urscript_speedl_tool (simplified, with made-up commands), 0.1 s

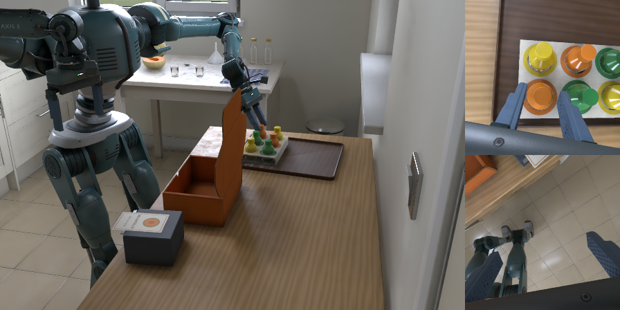R -358 397 1079, 0 100 0, -54 0 -84, 110. L 90 610 1570, 44 86 -25, -48 -1 -88, 40. Base. Camera 1536, 0 42 91, 100 1 0

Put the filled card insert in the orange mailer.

right: speedl(in_tool([0.000, 0.000, 0.000, 0.00, 0.00, 0.00]), a=5)
right: rq_move(0)
left: speedl(in_tool([0.073, 0.001, -0.121, 0.00, 0.00, 0.00]), a=5)
left: rq_move(161)
set_base([0.000, 0.000, 0.00])
